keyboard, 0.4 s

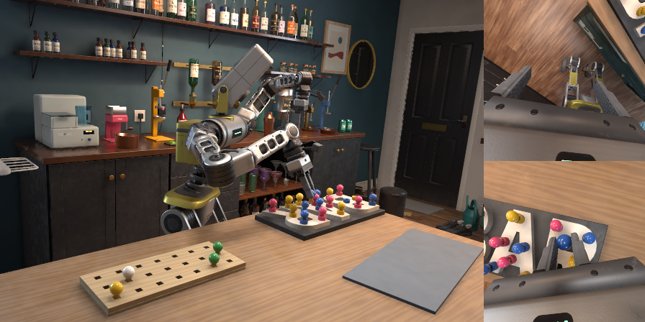R 246 350 1261, 42 88 -19, -41 -1 -91, 24. L 266 190 1772, 0 100 0, -31 0 -95, 110. Base. Camera 473, 1 20 98, 100 -6 0

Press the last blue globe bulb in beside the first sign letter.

R> d63 w73 q11 x9
